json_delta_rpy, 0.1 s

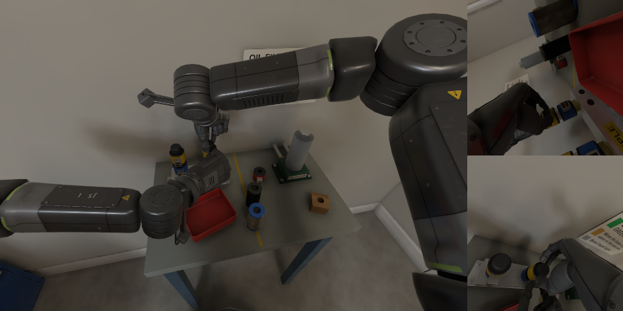R 539 -44 961, -1 0 -100, 94 -34 -1, 26, tips 14 25 124, 24 66 125, 6 67 124, -10 40 59, -22 39 53. L 504 -46 927, 95 -1 -31, 1 100 0, 4, tips 15 -33 124, 16 -60 125, 7 -45 62, -10 -43 56, -22 -42 51. Base. Head -12 38. Camera 135 -18 1307, 69 -17 -70, -21 -98 3

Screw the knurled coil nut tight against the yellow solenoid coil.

{"right": {"position": {"x": 0.3, "y": -0.3, "z": -0.4}, "rotation": {"roll": 0.1, "pitch": 0.0, "yaw": 12.1}, "grip": 0.28, "ring": {"ring_x": -0.2, "ring_y": 0.3, "ring_z": 1.6}, "little": {"little_x": 0.7, "little_y": 0.0, "little_z": 1.0}}, "left": {"position": {"x": 0.0, "y": -0.3, "z": 0.0}, "grip": 0.00}}
